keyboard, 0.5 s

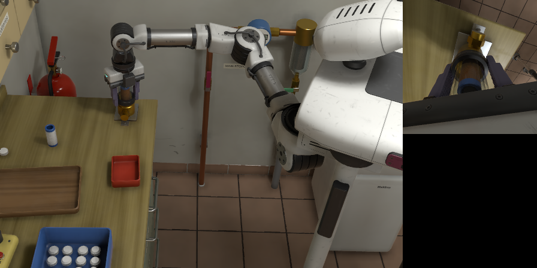R -188 1082 1322, -1 100 0, 86 1 50, 58. Base. Camera 1142, 3 68 73, 100 -4 0

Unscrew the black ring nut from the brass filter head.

> s1 q48 l1 x10
